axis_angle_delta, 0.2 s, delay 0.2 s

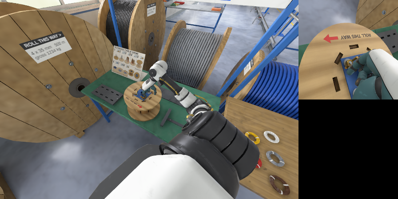R 414 -381 995, -12 -19 -97, 56 80 -22, 34, tips 15 13 124, 15 80 125, 6 43 74, -10 40 66, -21 39 60. Base. Head -41 51. Camera 48 -55 1546, 47 -41 -78, -66 -76 0

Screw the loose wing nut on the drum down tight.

position: 0.5 0.8 1.3; rotation: 0.10 -0.29 0.95 5.8; gripper: 1.5; thumb: 0.0 1.3 0.0; index: 0.0 -1.4 0.0; middle: 0.0 0.0 0.0; ring: 0.0 0.0 0.0; little: 0.1 0.0 0.0
base: 0.0 0.0 0.0
